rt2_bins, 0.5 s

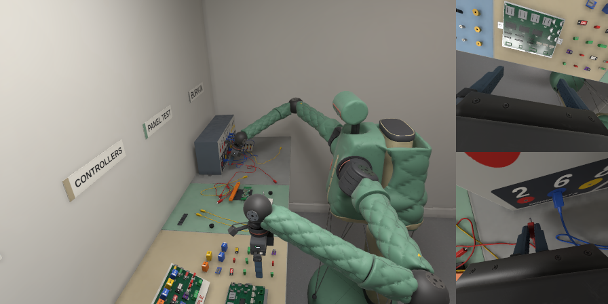R 797 -393 75, 43 0 -90, 0 -100 0, 12. L 456 699 255, 0 0 -100, 0 -100 0, 110. Base. Camera 342 1438 987, 23 -89 -40, -97 -20 -10

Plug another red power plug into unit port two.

0 151 128 128 128 128 128 255 128 128 128 128 128 128 0 128 128 128
